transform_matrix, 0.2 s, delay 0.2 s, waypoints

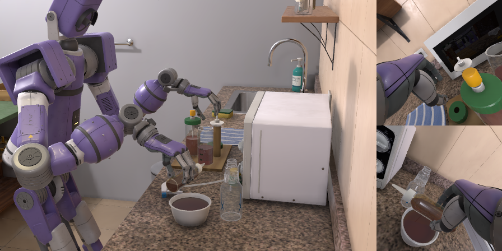R 482 -263 131, 30 -6 -95, 90 -32 31, 35, tips 16 19 125, 21 69 125, 4 69 125, -13 69 121. L 455 319 154, 37 0 -93, -93 0 -37, 38, tips 15 -20 124, 21 -73 125, 4 -73 125, -12 -74 122. Base. Camera 763 -1443 646, -21 93 -29, 98 21 -1
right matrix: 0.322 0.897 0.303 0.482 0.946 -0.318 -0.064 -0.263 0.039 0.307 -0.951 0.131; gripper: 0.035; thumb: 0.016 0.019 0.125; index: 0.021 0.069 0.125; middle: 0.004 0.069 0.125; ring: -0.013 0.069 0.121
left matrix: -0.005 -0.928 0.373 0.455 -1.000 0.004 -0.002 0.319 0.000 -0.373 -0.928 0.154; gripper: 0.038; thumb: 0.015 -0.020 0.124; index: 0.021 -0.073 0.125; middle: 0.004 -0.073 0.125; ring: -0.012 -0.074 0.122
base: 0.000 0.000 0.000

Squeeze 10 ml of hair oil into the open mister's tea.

right matrix: 0.005 0.946 0.324 0.504 0.998 -0.026 0.061 -0.161 0.066 0.323 -0.944 0.149; gripper: 0.022; thumb: 0.016 0.032 0.122; index: 0.021 0.062 0.124; middle: 0.004 0.065 0.124; ring: -0.012 0.067 0.121
left matrix: -0.002 -0.925 0.381 0.455 -1.000 0.002 -0.003 0.319 0.002 -0.381 -0.925 0.154; thumb: 0.015 -0.021 0.124; middle: 0.004 -0.074 0.125
